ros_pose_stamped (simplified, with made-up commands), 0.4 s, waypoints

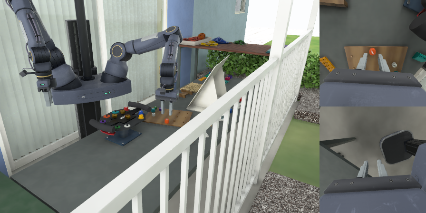R 322 -261 159, 0 0 -100, -96 28 0, 27. L 506 275 70, 0 0 -100, -76 -66 0, 32. Base. Camera 1524 -305 597, -81 43 -39, 47 88 0
right_pose: {position: {x: 0.3215, y: -0.2607, z: 0.1590}, orientation: {x: -0.600, y: 0.800, z: 0.001, w: 0.000}}
right_gripper: {position: 0.0267}
left_pose: {position: {x: 0.5056, y: 0.2749, z: 0.0695}, orientation: {x: 0.910, y: -0.415, z: 0.001, w: 0.002}}
left_gripper: {position: 0.0321}
base: {forward: 0.0000, left: 0.0000, turn_left: 0.000}

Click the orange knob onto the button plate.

right_pose: {position: {x: 0.3212, y: -0.2611, z: 0.1585}, orientation: {x: -0.600, y: 0.800, z: 0.001, w: 0.000}}
left_pose: {position: {x: 0.5055, y: 0.2760, z: 0.0265}, orientation: {x: 0.910, y: -0.415, z: 0.000, w: 0.001}}
